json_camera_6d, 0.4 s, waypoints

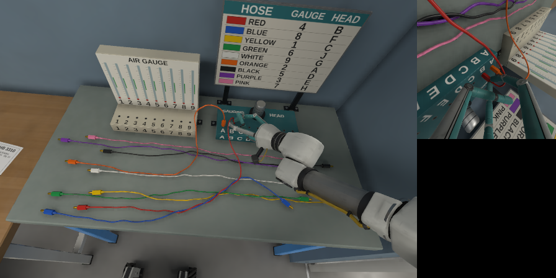R 99 -52 784, -52 -28 80, -28 -83 -48, 43, tips 0 53 154, 8 13 199, -7 14 200. Base. Camera 692, 6 -53 -84
{"arm": {"position": [0.099, -0.052, 0.784], "rotation": [-0.805, 0.477, -0.353, -0.284, -0.831, -0.478], "gripper": 0.043, "thumb": [0.000, 0.053, 0.154], "index": [0.008, 0.013, 0.199], "middle": [-0.007, 0.014, 0.200]}, "base": [0.000, 0.000, 0.000]}

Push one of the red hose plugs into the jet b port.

{"arm": {"position": [0.100, -0.051, 0.787], "rotation": [-0.806, 0.472, -0.356, -0.290, -0.840, -0.458], "gripper": 0.032, "thumb": [0.000, 0.054, 0.154], "index": [-0.006, 0.001, 0.194], "middle": [0.006, 0.000, 0.195]}, "base": [0.000, 0.001, 0.000]}
